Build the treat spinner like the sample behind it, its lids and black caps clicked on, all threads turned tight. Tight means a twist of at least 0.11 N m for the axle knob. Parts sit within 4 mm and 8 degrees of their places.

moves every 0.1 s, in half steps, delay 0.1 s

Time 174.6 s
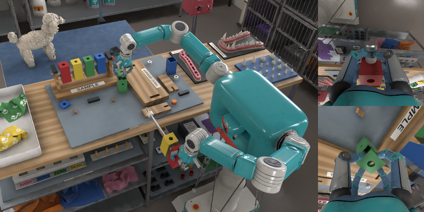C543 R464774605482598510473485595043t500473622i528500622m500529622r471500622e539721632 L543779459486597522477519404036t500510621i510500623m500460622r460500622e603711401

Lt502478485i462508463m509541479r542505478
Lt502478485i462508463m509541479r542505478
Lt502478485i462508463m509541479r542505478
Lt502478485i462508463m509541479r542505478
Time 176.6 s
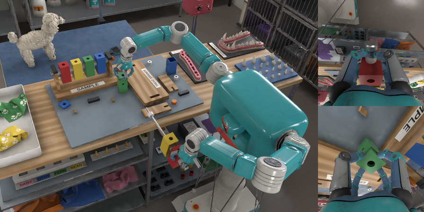C543 R465779605486599508473488596043t500473622i528500622m500529622r471500622e538722632 L543778459486597522477519404036t500510621i510500623m500460622r460500622e603711401

R496504504486500475500 Lt502478485i462508463m510541479r542505478
R497504503488500481500 Lt502478485i462508463m510541479r542505478
R497502503495500491500 Lt502478485i462508463m510541479r542505478
Lt502478485i462508463m510541479r542505478
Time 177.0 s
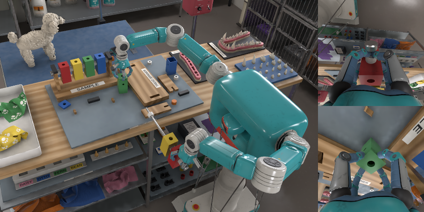C543 R464780605500600500472500596043t500473622i528500622m500529622r471500622e534723628 L543779459486597522477519404036t500510621i510500623m500460622r460500622e603711401

R498500504 Lt502478485i462508463m510541479r542505478
R498502504 Lt502478485i462508463m510541479r542505478
Lt502478485i462508463m510541479r542505478
Lt502478485i462508463m510541479r542505478
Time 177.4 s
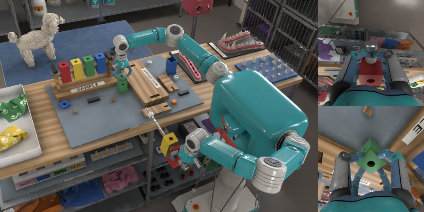C543 R464780605500600500472500596043t500473622i527500622m500529622r471500622e533724627 L543778459486596522477519404036t500510621i510500623m500460622r460500622e603711401

Ri457501467r544501468 Lt502478485i462508463m510541479r542505478
Lt502478485i462508463m510541479r542505478
Lt502478485i462508463m510541479r542505478
Lt502478485i462508463m510541479r542505478
Lt502478485i462508463m510541479r542505478
Ri457501467r544501468 Lt502478485i462508463m510541479r542505478
R500504503i457501467r544501468 Lt502478485i462508463m510541479r542505478
R500506503i457501467r544501468 Lt502478485i462508463m510541479r542505478
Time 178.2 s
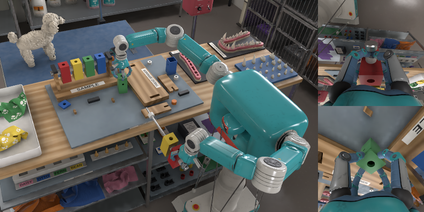C543 R464780605500600500472500596043t500473622i527500622m500529622r471500622e533724627 L543778459486596522477519404036t500510621i510500623m500460622r460500622e603711401

R500510503i457501467r544501468 Lt502478485i462508463m510541479r542505478
R500516503i457501468r544501469 Lt502478485i462508463m510541479r542505478
R500520503t500533480i457501468r544501469 Lt502478485i462508463m510541479r542505478
R500524503i457501468m499455468r544501469 Lt502478485i462508463m510541479r542505478
R500528503 Lt502478484i462508462m510541479r542505477
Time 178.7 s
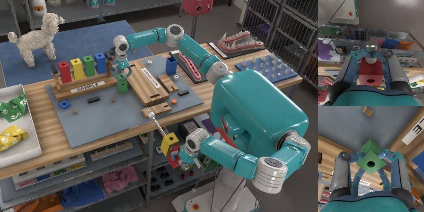C543 R464781605499600500472500596043t500473622i527500622m500529622r471500622e533724627 L544778459486596522477519404036t500510621i510500623m500460622r460500622e603711401

R500532503 Lt502478484i462508462m510541479r542505477
R498536504 Lt502478485i462508463m510541479r542505478
R498540504 Lt502478485i462508463m510541479r542505478
R498544504 Lt502478485i462508463m510541479r542505478
R498550504 Lt502478484i462508462m510541479r542505477
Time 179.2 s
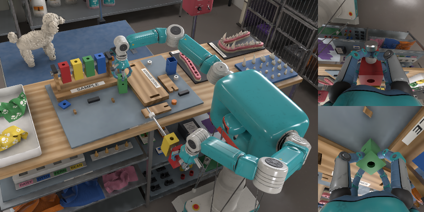C543 R464781605499600500472500596043t500473622i527500622m500529622r471500621e533724627 L544778459486596522477519404036t500510621i510500623m500460622r460500622e603711401

R496504504501500499500 L494500503500500500500t502478484i462508462m510541479r542505477
R493504504500500500500 Lt502478485i462508463m510541479r542505478
Lt502478485i462508463m510541479r542505478
L503492500t502478485i462508463m510541479r542505478
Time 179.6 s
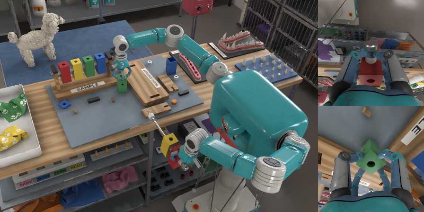C543 R463781605499600500472500596043t500473622i527500622m500529622r471500621e533724627 L543779459487597521477518404036t500510621i510500623m500460622r460500622e603711401

Lt502478484i462508462m510541479r542505477
R499508501500500500500 Lt502478484i462508462m510541479r542505477
R499508501 Lt502478484i462508462m510541479r542505477
Lt502478485i462508463m510541479r542505478
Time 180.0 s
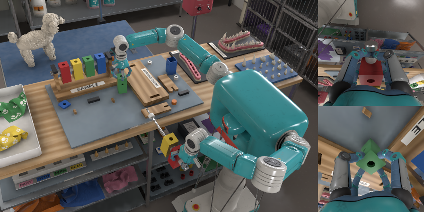C543 R463781605499600499472500596043t500473622i527500622m500529622r471500621e533724627 L543779459486597521477518404036t500510621i510500623m500460622r460500622e603711401

Lt502478485i462508463m510541479r542505478
Lt502478484i462508462m510541479r542505477
Lt502478484i462508462m510541479r542505477
Lt502478484i462508462m510541479r542505477
Lt502478485i462508463m510541479r542505478
Lt502478485i462508463m510541479r542505478
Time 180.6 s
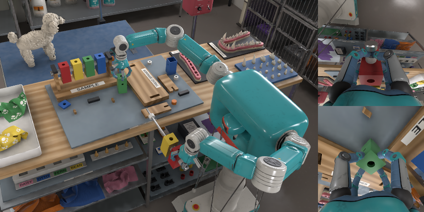C543 R463781605499600499472500596043t500473622i527500622m500529622r471500621e533724627 L543779459486597521477518404036t500510621i510500623m500460622r460500622e603711401

Lt502478484i462508462m510541479r542505477
Lt502478484i462508462m510541479r542505477
Lt502478484i462508462m510541479r542505477
Lt502478484i462508462m510541479r542505477
Lt502478484i462508462m510541479r542505477
Lt502478484i462508462m510541479r542505477
Lt502478484i462508462m510541479r542505477
R499502501 L499494501t502478484i462508462m510541479r542505477
R499496501 L497494503504500502500t502478484i462508462m510541479r542505477
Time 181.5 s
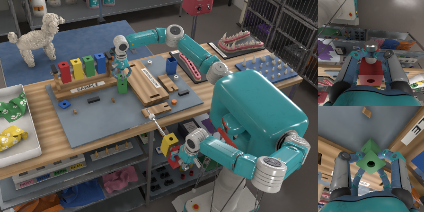C543 R463781605499600500472500596043t500473622i527500622m500529622r471500621e533724627 L543779459486597521477518404036t500510621i510500623m500460622r460500622e603711401

R500480500 Lt502478484i462508462m510541479r542505477
R502464496 L501494501t502478484i462508462m510541479r542505477
R512452478501498501500 Lt502478484i462508462m510541479r542505477
R523450454503494503500 Lt502478484i462508462m510541479r542505477
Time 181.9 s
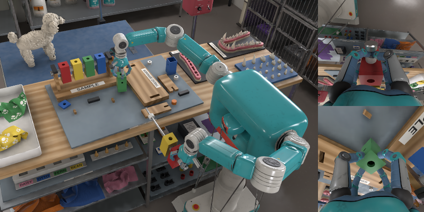C543 R463776604499600500472500596043t500473622i527500622m500529622r471500622e534723627 L543779459486597522477519404036t500510621i510500623m500460622r460500622e603711401

R538454423506490503500 Lt502478484i462508462m510541479r542505477
R549458399507488502500 Lt502478484i462508462m510541479r542505477
R555462385508488503500 Lt502478484i462508462m510541479r542505477
R557464378508486503500e483476467 Lt502478484i462508462m510541479r542505477
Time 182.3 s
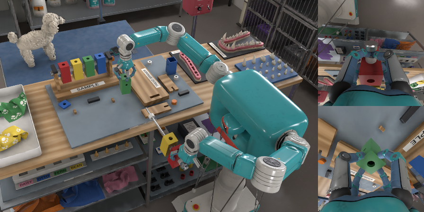C543 R473766583496600505464494593043t500473622i527500622m500529622r471500622e533719625 L543779459486597522477519404036t500510621i510500623m500460622r460500622e603711401

R558464377508486503500 Lt502478484i462508462m510541479r542505477
R558464377508486503500 Lt502478484i462508462m510541479r542505477
R558464377507486502500 Lt502478484i462508462m510541479r542505477
R558466380508486500500 Lt502478484i462508462m510541479r542505477
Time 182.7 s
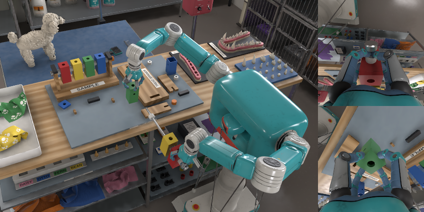C543 R485759556493599511454487588043t500473622i527500622m500529622r471500622e527714613 L543779459486597522477519404036t500510621i510500623m500460622r460500622e603711401

R552470393507488502500e475472422 Lt502478484i462508462m510541479r542505477
R545478413504492502500 Lt502478484i462508462m510541479r542505477
R531486445503494500500 Lt502478484i462508462m510541479r542505477
R518492470 Lt502478484i462508462m510541479r542505477
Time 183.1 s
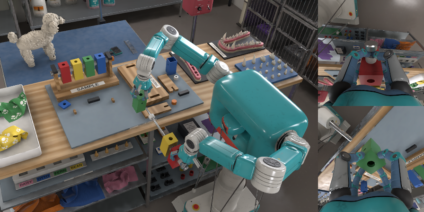C543 R495755537491598515448483584043t500473622i527500622m500529622r471500622e522709598 L543779459486597522477519404036t500510621i510500623m500460622r460500622e603711401

R508496488 Lt502478484i462508462m510541479r542505477
Lt502478484i462508462m510541479r542505477
Lt502478484i462508462m510541479r542505477
R501496501 Lt502478484i462508462m510541479r542505477
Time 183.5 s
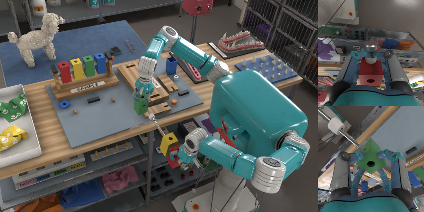C543 R496755535491599515448483584043t500473622i527500622m500529622r471500622e522709597 L543779459486597522477519404036t500510621i510500623m500460622r460500622e603711401

Lt502478484i462508462m510541479r542505477
Lt502478484i462508462m510541479r542505477
Lt502478484i462508462m510541479r542505477
Lt502478484i462508462m510541479r542505477
Lt502478484i462508462m510541479r542505477
Lt502478484i462508462m510541479r542505477
Lt502478484i462508462m510541479r542505477
